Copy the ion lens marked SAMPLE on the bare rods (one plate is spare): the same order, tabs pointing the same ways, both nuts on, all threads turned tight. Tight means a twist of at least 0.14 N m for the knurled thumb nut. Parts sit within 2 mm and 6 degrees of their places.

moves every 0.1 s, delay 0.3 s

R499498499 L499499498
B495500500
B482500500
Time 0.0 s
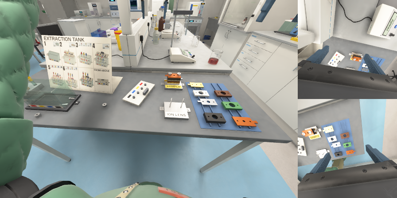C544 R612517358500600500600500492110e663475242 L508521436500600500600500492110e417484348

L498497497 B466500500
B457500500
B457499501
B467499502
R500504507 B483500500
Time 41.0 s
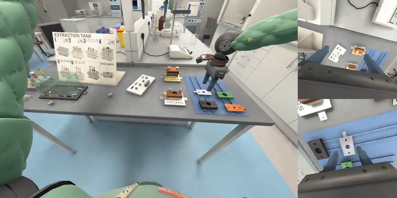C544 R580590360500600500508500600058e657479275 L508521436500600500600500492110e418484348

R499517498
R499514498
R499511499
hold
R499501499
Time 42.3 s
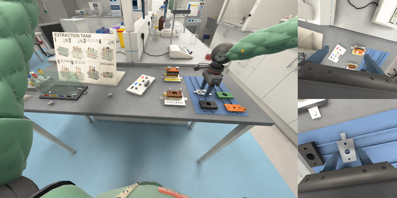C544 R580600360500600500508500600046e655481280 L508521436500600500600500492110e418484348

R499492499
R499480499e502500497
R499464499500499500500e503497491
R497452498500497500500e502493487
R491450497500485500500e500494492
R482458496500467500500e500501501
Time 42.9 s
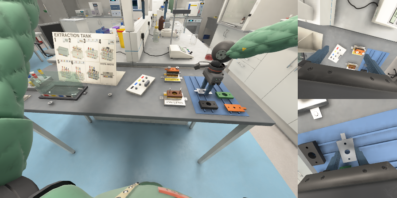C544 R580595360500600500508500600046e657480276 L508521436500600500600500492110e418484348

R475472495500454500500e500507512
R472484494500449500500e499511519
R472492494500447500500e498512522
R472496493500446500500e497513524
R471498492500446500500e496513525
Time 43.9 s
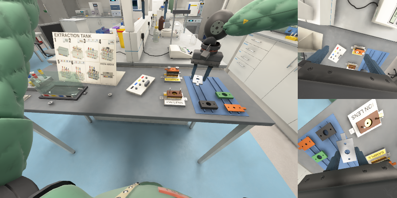C544 R557575356501600500400501508046e656485285 L508521436500600500600500492110e418484348

R471499493500447500500e489513527
R471498493500446500500e488513528
R473500493500448500500e488513527
R474502493500450500500e488514527
R478508494499459500500e489515525
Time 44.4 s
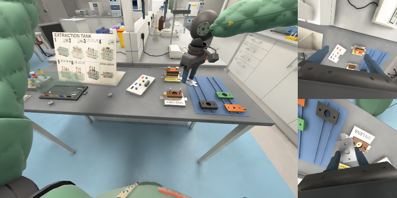C544 R543574353500600500436500423046e651490296 L508521436500600500600500492110e418484348

R486514496499475500500e492514520
R493515498500487501500
R497507498
hold
hold
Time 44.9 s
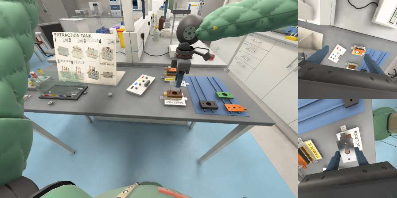C544 R534580351500600500491500400046e648494305 L509521436500600500600500492110e418484348

hold
hold
R499499500
R499499500
hold
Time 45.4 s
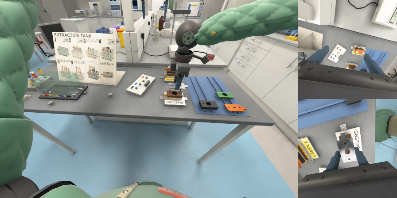C544 R534580351500600500492500400046e648495305 L509521436500600500600500492110e418484348

hold
hold
R499499499
R499501499500499499500
R499503498
R499503499
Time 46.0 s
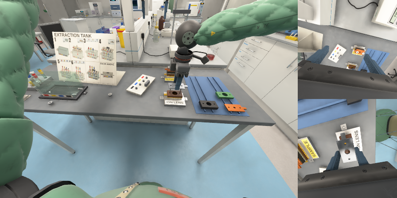C544 R534581351500600500491500400046e647495305 L509521436500600500600500492110e418484348

R499503499
R499504499
R499504499
R499504499
R499504499
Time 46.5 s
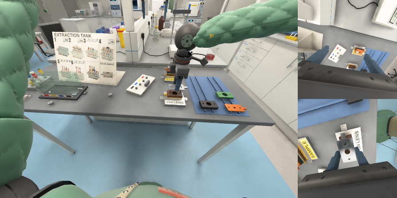C544 R534583351500600500492500400046e647495306 L509521436500600500600500492110e418484348

R499504499
R499503499
R499503499
R499504499e500509507
R499504499
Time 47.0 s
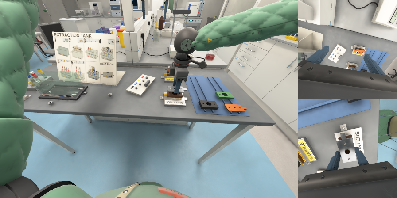C544 R534586351500600500492500400046e647496307 L509521436500600500600500492110e418484348

R499504499
R498504499
R498504499
R499504499
R499504499
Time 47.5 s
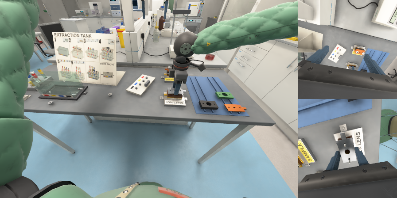C544 R534589351500600500492500400046e647498309 L509521436500600500600500492110e418484348

R499503499
R499501499
hold
hold
R499499499500500500512
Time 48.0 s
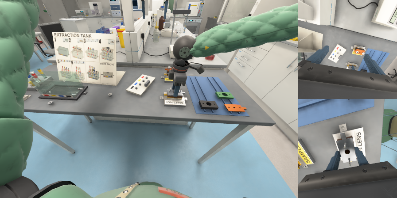C544 R534592351500600500492500400046e646499309 L509521436500600500600500492110e418484348

hold
hold
hold
R499492499
R499481498
R502469497e505495492
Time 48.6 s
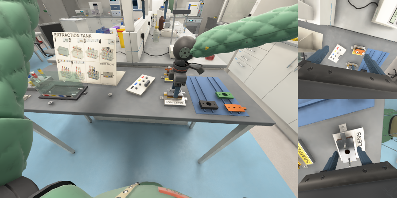C544 R534592351500600500492500400058e646499309 L509521436500600500600500492110e418484348

R508461495e510495486
R520465491e520500478
R534481485e530509470
R545493481e538519464
R548498480e539523462
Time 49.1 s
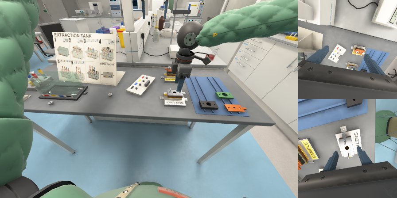C544 R540577348500600500492500400058e652495301 L509521436500600500600500492110e418484348

R549499479e539526459
R548500479500501499500e537528457
R544506480e532531461
R536515484e527531469
R526522488
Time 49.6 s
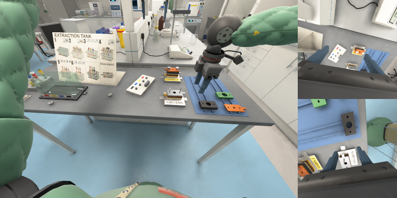C544 R562577339500600500492500400058e671506278 L508521436500600500600500492110e417484348

R513523494
R504517498
R499507499
R499500499500500500500
hold
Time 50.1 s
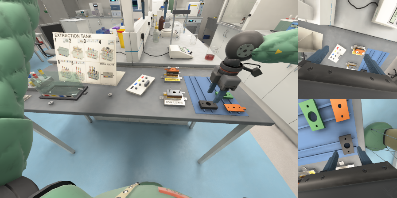C544 R574587334500600500491500400058e680517268 L508522436500600500600500492110e417484348

hold
hold
R499507500e497497505
R499516500e495493506
R499521499
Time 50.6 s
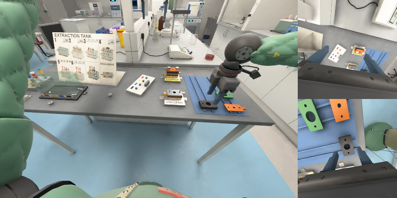C544 R574587334500600500492500400058e680517268 L508521436500600500600500492110e417484348

R499521499
R499520499
R499515499
R499508499
hold
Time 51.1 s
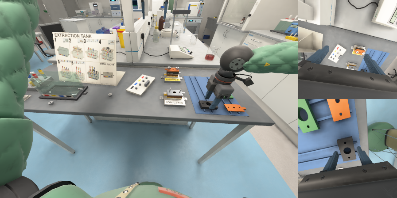C544 R574597334500600500491500400058e679517270 L508521436500600500600500492110e417484348

hold
hold
R499498499500500500478
hold
hold
hold
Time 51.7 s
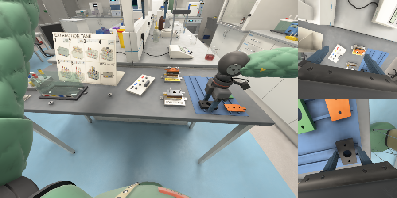C544 R574600334500600500492500400056e679517270 L508521436500600500600500492110e417484348

R499497499
R499486499
R499472499
R497458500e497490497
R494451501e495486499
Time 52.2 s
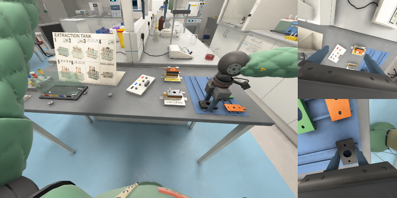C544 R574597334500600500492500400045e679517270 L508521436500600500600500492110e417484348

R482453506e485475512
R468460512e474466528
R456477516e465465542
R450490519e461470549
R448498520e458476551
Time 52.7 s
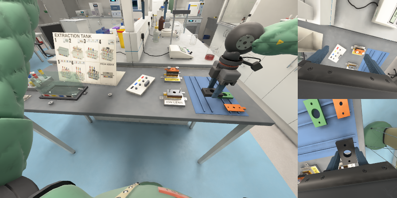C544 R565575338500600500491500400045e673505272 L508521436500600500600500492110e417484348

R447499520e456479550
R450501518e456484547
R456504515e461490541
R470512510e473500532
R484517505
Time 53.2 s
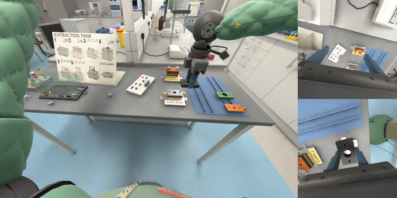C544 R540575348500600500492500400045e653491295 L509522436500600500600500492110e418484348

R496512501
R499504499
hold
hold
hold
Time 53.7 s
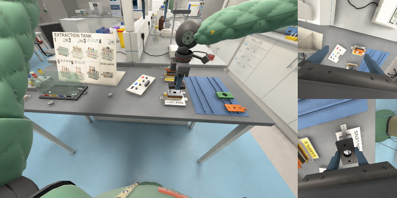C544 R534581351500600500491500400045e645490303 L509521436500600500600500492110e418484348

R499500500
R499501499
R499502499
R499503499
R499504499
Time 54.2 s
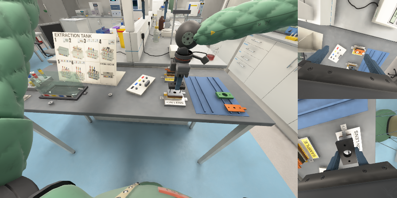C544 R534581351500600500492500400045e645490304 L509521436500600500600500492110e418484348

R499504499
R499504499
R499504499
R499504499
R499504499
